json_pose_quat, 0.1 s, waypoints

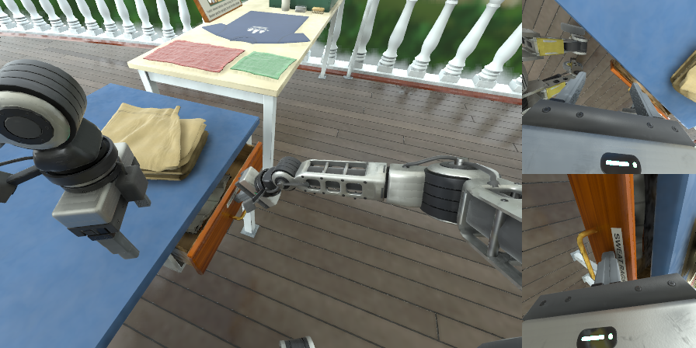R 508 -3 733, 32 55 -77, 35 68 64, 0. L 320 159 951, 0 0 -100, 100 -1 0, 80. Base. Head -8 48. Camera 117 -11 1266, 66 -9 -74, -14 -99 0
{"right": {"position": [0.508, -0.003, 0.733], "rotation": [0.092, 0.227, 0.913, 0.326], "gripper": 0.000}, "left": {"position": [0.320, 0.159, 0.951], "rotation": [0.000, 0.709, 0.705, -0.001], "gripper": 0.080}, "base": [0.000, 0.000, 0.000], "head": [-0.141, 0.838]}

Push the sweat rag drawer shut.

{"right": {"position": [0.520, 0.016, 0.734], "rotation": [0.094, 0.230, 0.912, 0.328]}, "head": [-0.148, 0.840]}
